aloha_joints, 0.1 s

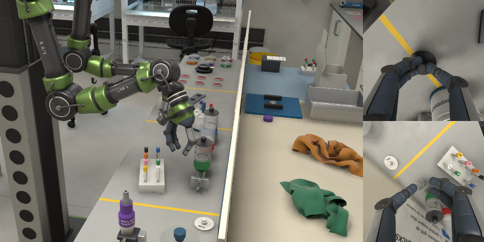R joints 0 5 113 -22 -84 -149, 532 -264 1012, 0 0 -100, -82 58 0, 24, tips 0 -21 146, 12 20 146, -12 20 147. L joints 4 -17 108 -31 -63 -127, 392 294 849, 0 0 -100, 65 76 0, 7, tips 0 13 144, 12 -11 146, -12 -12 146. Torso joints 737. Base. Camera 707 -1334 1622, -14 89 -43, 98 18 3
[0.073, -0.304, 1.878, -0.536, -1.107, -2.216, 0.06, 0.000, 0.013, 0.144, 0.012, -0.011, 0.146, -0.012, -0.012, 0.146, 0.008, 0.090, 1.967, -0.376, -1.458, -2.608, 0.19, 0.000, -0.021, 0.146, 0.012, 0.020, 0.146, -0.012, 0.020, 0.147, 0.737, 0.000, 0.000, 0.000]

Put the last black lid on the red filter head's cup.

[0.049, -0.306, 1.946, -0.531, -1.176, -2.231, 0.00, 0.000, 0.002, 0.140, 0.012, -0.002, 0.142, -0.012, -0.003, 0.143, 0.008, 0.090, 1.967, -0.376, -1.458, -2.608, 0.19, 0.000, -0.021, 0.146, 0.012, 0.020, 0.147, -0.012, 0.020, 0.147, 0.737, 0.000, 0.000, 0.000]
